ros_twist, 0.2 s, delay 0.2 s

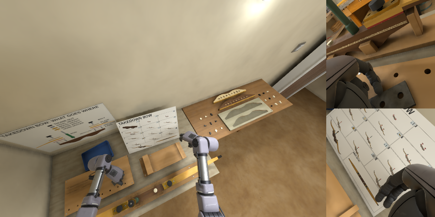R 462 -157 146, 0 0 -100, 69 72 0, 48, tips 15 15 124, 23 78 125, 5 78 125, -11 40 66, -27 38 59. L 255 307 19, 0 0 -100, 53 85 0, 18, tips 15 -24 108, 23 -69 109, 5 -44 68, -11 -40 60, -27 -38 54. Base. Head 0 58. Camera 229 0 968, 53 0 -85, 0 -100 0

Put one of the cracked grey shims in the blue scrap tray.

right_twist: {linear: {x: 0.000, y: 0.000, z: 0.000}, angular: {x: 0.00, y: 0.00, z: 0.00}}
right_gripper: {position: 0.048}
right_thumb: {thumb_x: 0.000, thumb_y: 0.000, thumb_z: 0.000}
right_index: {index_x: 0.000, index_y: 0.000, index_z: 0.000}
right_middle: {middle_x: 0.000, middle_y: 0.000, middle_z: 0.000}
right_ring: {ring_x: 0.000, ring_y: 0.000, ring_z: 0.000}
right_little: {little_x: 0.000, little_y: 0.000, little_z: 0.000}
left_twist: {linear: {x: -0.001, y: 0.000, z: 0.039}, angular: {x: 0.00, y: 0.00, z: 0.00}}
left_gripper: {position: 0.003}
left_thumb: {thumb_x: 0.000, thumb_y: 0.000, thumb_z: 0.000}
left_index: {index_x: 0.000, index_y: 0.000, index_z: 0.000}
left_middle: {middle_x: 0.000, middle_y: -0.005, middle_z: -0.005}
left_ring: {ring_x: 0.000, ring_y: -0.005, ring_z: -0.003}
left_little: {little_x: 0.000, little_y: -0.006, little_z: -0.005}
cmd_vel: {linear: {x: 0.000, y: 0.000}, angular: {z: 0.00}}
head: {pan: 0.00, tilt: 0.00}
